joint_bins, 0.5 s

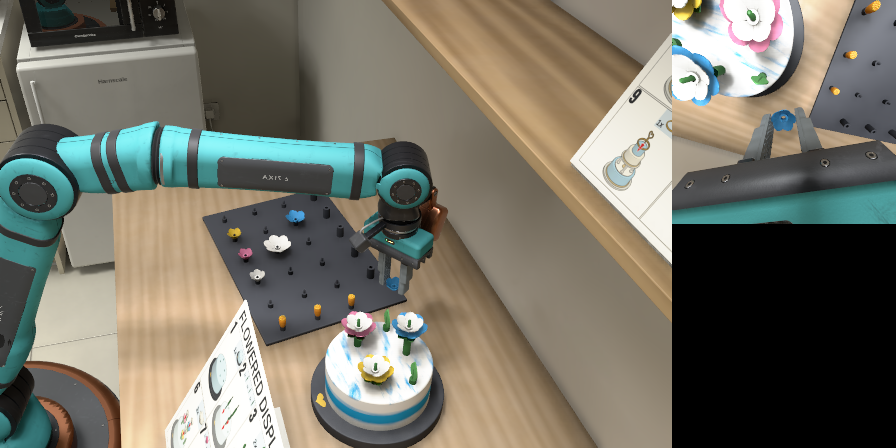R joints 4 19 76 0 85 -51, 852 -52 158, 0 1 -100, -73 68 0, 29. Camera 670 -948 982, 7 79 -61, 100 -8 1

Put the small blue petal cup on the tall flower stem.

148 136 103 128 146 103 65
